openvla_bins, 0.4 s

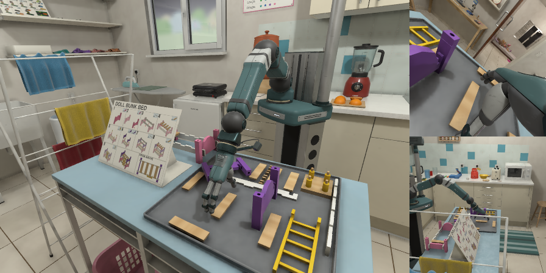R 56 189 651, 8 94 35, -58 33 -75, 96, tips 16 -24 117, 21 117 117, 4 118 118. Base. Camera 462, -4 -93 -37

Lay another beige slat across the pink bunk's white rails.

128 134 130 128 128 128 255 128 128 128 128 128 128 128 128 128 128 128 128
